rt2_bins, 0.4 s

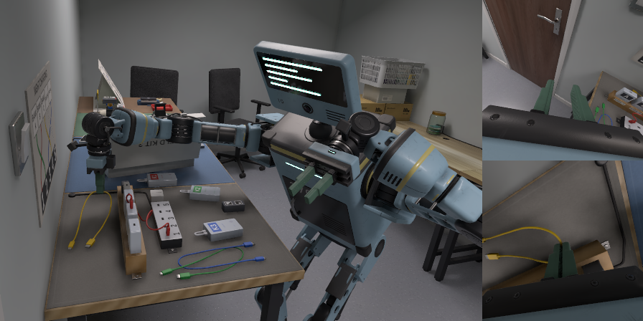R 655 -428 81, 0 -1 -100, -62 -79 1, 3. L 527 236 311, 87 -1 -50, -1 -100 0, 30. Base. Camera 1111 636 630, -66 -66 -35, -73 68 9

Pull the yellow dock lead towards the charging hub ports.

0 125 152 179 126 120 128 255 128 128 128 128 128 128 185 128 128 128
